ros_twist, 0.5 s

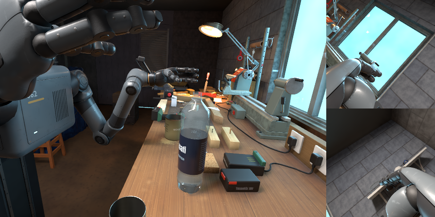R 468 -308 462, 75 65 15, 54 -72 44, 96, tips 17 -13 122, 29 106 124, 6 107 125, -18 107 121. L 570 203 360, 82 -57 -7, -57 -80 -19, 96, tips 17 13 122, 29 -106 123, 6 -107 125, -18 -107 121. Camera 544 -523 428, -9 96 -27, 99 10 4

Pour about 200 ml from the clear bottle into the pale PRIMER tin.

right_twist: {linear: {x: 0.000, y: 0.000, z: 0.000}, angular: {x: 0.00, y: 0.00, z: 0.00}}
right_gripper: {position: 0.096}
right_thumb: {thumb_x: 0.000, thumb_y: 0.000, thumb_z: 0.000}
right_index: {index_x: 0.000, index_y: 0.000, index_z: 0.000}
right_middle: {middle_x: 0.000, middle_y: 0.000, middle_z: 0.000}
right_ring: {ring_x: 0.000, ring_y: 0.000, ring_z: 0.000}
left_twist: {linear: {x: -0.001, y: -0.084, z: -0.144}, angular: {x: -0.05, y: 0.19, z: -0.67}}
left_gripper: {position: 0.096}
left_thumb: {thumb_x: 0.000, thumb_y: 0.000, thumb_z: 0.000}
left_index: {index_x: 0.000, index_y: 0.000, index_z: 0.000}
left_middle: {middle_x: 0.000, middle_y: 0.000, middle_z: 0.000}
left_ring: {ring_x: 0.000, ring_y: 0.000, ring_z: 0.000}
